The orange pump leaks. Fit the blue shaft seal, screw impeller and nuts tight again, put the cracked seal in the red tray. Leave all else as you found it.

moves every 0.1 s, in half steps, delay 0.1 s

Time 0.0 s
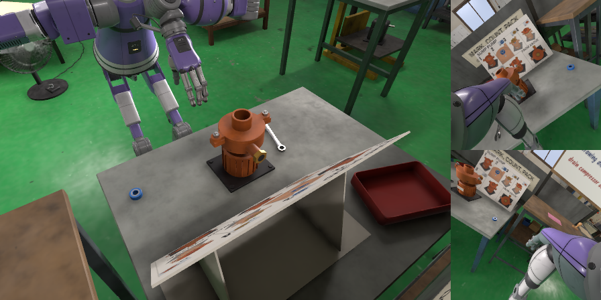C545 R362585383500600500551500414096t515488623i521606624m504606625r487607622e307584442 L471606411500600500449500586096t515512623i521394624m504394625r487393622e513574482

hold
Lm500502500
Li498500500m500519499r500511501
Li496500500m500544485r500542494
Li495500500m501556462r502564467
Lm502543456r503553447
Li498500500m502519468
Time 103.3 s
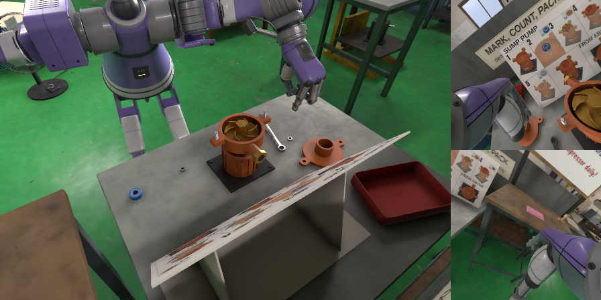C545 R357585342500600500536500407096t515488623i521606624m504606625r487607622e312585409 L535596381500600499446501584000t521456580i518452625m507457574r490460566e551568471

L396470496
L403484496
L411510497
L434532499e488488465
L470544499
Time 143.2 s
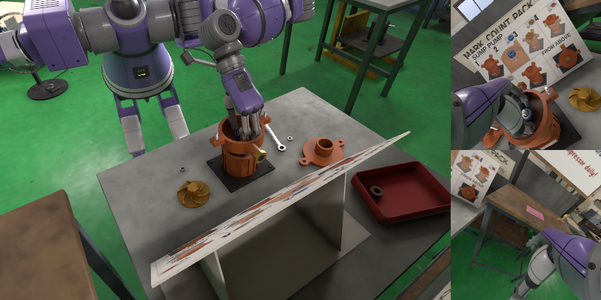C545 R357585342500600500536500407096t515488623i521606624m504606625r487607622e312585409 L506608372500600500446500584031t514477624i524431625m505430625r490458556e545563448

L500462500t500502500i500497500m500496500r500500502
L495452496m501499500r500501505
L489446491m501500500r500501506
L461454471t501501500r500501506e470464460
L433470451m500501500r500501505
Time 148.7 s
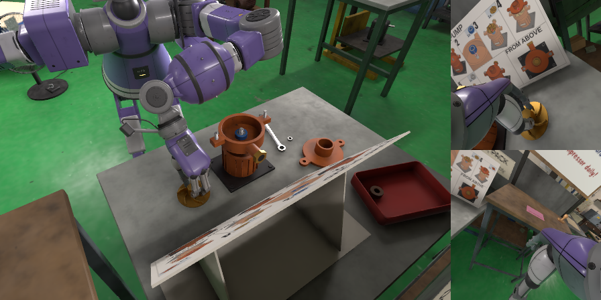C545 R357585342500600500536500407096t515488623i521606624m504606625r487607622e312585409 L477632350500600500430500571017t516470624i524439625m506437625r490458556e519569413

L501468502t500481494r500499500
L501454502t501478492i497511496m500511495
L500432500t501475491i497512496m500512495e498462508
L500414500t501474490i497513495m499513494e495450511
L500400500m499513495e493448512
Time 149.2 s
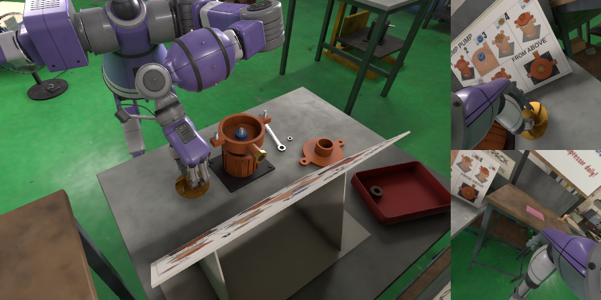C545 R357585342500600500536500407096t515488623i521606624m504606625r487607622e312585409 L477621350500600500430500571016t516469624i523439625m506437625r490457556e520564414

L500394500e492450513
L505394504e494452516
L516398513500504500500e505456525
L536418529500508500500e528466541
L560444546500512500500e556484561
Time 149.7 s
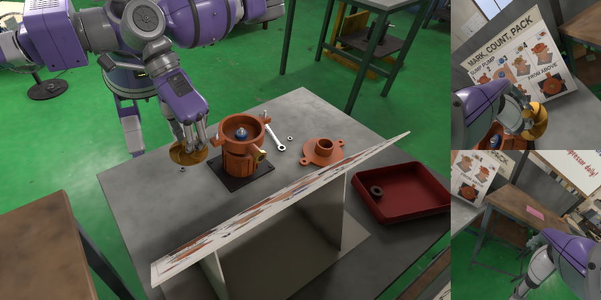C545 R357585342500600500536500407096t515488623i521606624m504606625r487607622e312585409 L479594351500600500431500572016t516469624i523439625m506437625r490457556e519551419

L578472558500516500500e574504578
L587488564500518500500e577514588
L580500562502516499500
L572508557502514499500
L552518542500512500500
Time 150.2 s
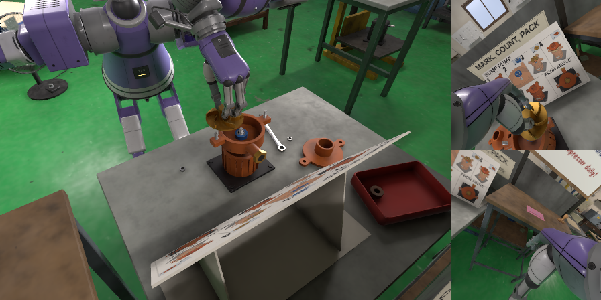C545 R357585342500600500536500407096t515488623i521606624m504606625r487607622e312585409 L499586367500600500442500581016t516469624i523439625m506437625r490457556e537552440

L526528521
L510526508
hold
L500502500
hold
